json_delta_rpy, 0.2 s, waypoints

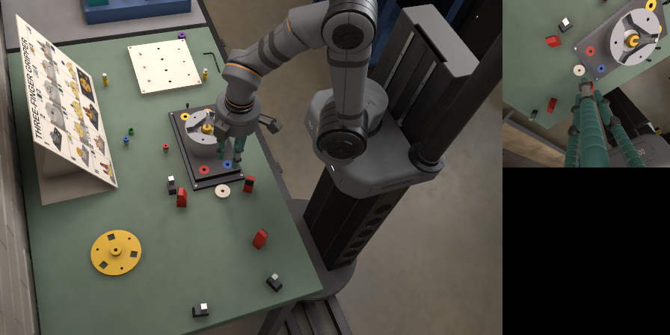R 378 -7 158, 0 0 -100, 13 -99 0, 33. Base. Camera 679 626 1138, -28 -49 -82, -93 33 12

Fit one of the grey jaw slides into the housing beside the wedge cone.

{"arm": {"position": {"x": -6.1, "y": 60.4, "z": -15.0}, "rotation": {"roll": 0.0, "pitch": 0.0, "yaw": -8.5}}}
